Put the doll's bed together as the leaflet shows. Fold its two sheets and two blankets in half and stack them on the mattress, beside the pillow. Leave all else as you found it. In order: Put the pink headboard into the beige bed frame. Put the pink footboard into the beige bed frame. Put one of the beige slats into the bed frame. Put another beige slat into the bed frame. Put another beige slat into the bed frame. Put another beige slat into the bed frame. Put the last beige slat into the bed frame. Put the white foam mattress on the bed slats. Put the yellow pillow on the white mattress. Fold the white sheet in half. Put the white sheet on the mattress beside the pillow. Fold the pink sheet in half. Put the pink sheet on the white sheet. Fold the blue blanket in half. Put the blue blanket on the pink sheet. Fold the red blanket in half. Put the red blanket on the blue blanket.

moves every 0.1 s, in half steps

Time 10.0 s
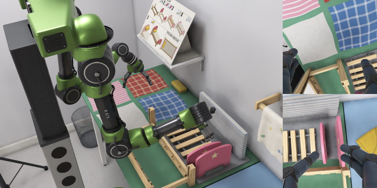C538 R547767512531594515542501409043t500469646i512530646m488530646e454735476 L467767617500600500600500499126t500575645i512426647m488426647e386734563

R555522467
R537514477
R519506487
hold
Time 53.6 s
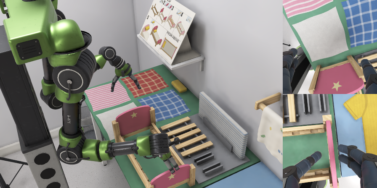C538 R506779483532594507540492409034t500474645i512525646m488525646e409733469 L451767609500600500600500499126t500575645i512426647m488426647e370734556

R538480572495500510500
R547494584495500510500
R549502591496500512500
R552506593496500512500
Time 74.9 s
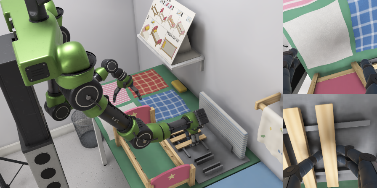C538 R535820553500600500542500409025t500478646i512520647m488521647e471741493 L451786609500600500600500499126t500575645i512426647m488426647e370752555

Rt500512496i500493497m500492497
Ri500492497m500492497
Rm500492497
hold
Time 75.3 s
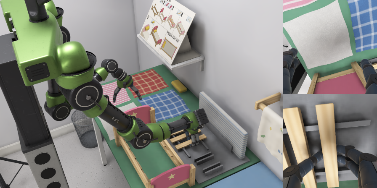C538 R535820553500600500542500409023t500480645i512520646m488520646e471741493 L451786609500600500600500499126t500575645i512426647m488426647e370752555

hold
R497488499i500492498
R497478499
R497456499
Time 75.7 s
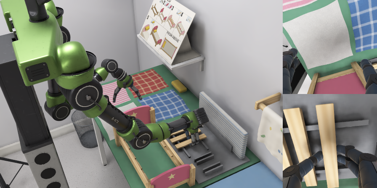C538 R535818553500600500542500409023t500480645i512520646m488520646e471741492 L451786609500600500600500499126t500575645i512426647m488426647e370752555

R497438499
R494422494
R487418485
R472430471
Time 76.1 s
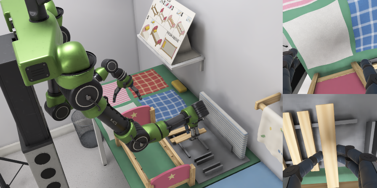C538 R534805552500600501542500409023t500480645i512520646m488520646e468743490 L451786609500600500600500499126t500575645i512426647m488426647e370752555

R456448456
R440472440
R431484430
R426492423500498500500
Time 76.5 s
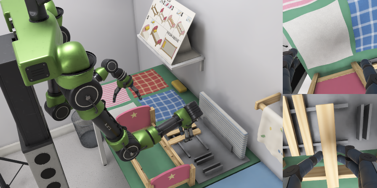C538 R524800542500600501542501409023t500480645i512520646m488520646e458749483 L451786609500600500600500499126t500575645i512426647m488426647e370752555

R424496422
R424498422
R424498422
R422498423498500501500
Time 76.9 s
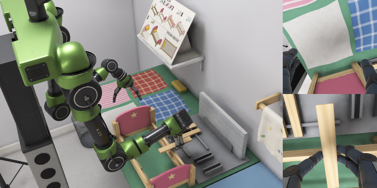C538 R511800529501600501543501410023t500480645i512520646m488520646e444753474 L451786609500600500600500499126t500575645i512426647m488426647e370752556

R422498423
R422502423
R424506424
R431514432
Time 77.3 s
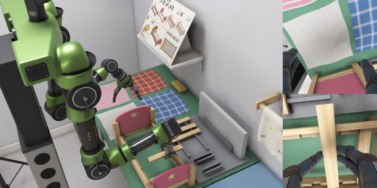C538 R498800516501600501543500410023t500480645i512520646m488520646e429754466 L451786609500600500600500499126t500575645i512426647m488426647e370752556

R441520442
R456520456
R469516470
R482510485
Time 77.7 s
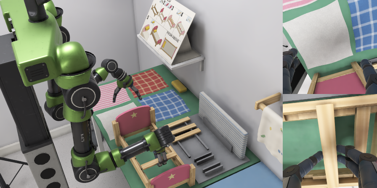C538 R491804509500600500543500410023t500480645i512520646m488520646e419753463 L451786609500600500600500499126t500575645i512426647m488426647e370752556

hold
hold
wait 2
R499502498
R499508498
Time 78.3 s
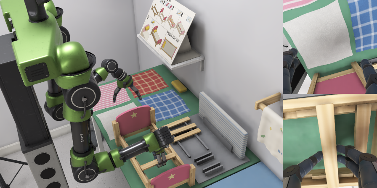C538 R491804509500600500543500410023t500480645i512520646m488520646e418753462 L451786609500600500600500499126t500575645i512426647m488426647e370752556

R500512500
R500514500
R500514500
R499514498
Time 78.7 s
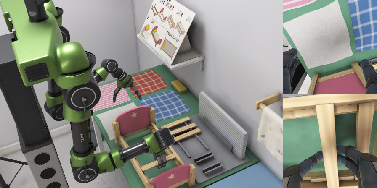C538 R491807509500600500543500410023t500480645i512520646m488520646e418753462 L451786609500600500600500499126t500575645i512426647m488426647e370752556

R499512498
R499512498
R498510501
R498508501
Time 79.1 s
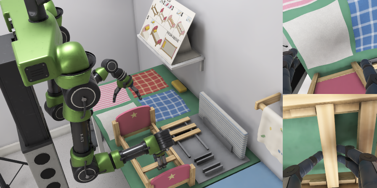C538 R491809509500600500543500410023t500480645i512520646m488520646e418753462 L451786609500600500600500499126t500575645i512426647m488426647e370752556

R498506501
R499506498
hold
hold
R499498498
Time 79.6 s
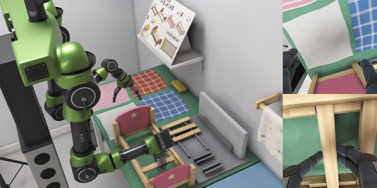C538 R491810509500600500543500410023t500479645i512520646m488520646e418753462 L451786609500600500600500499126t500575645i512426647m488426647e370752556

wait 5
R500500500
R498500501500502500500
hold
R498500501
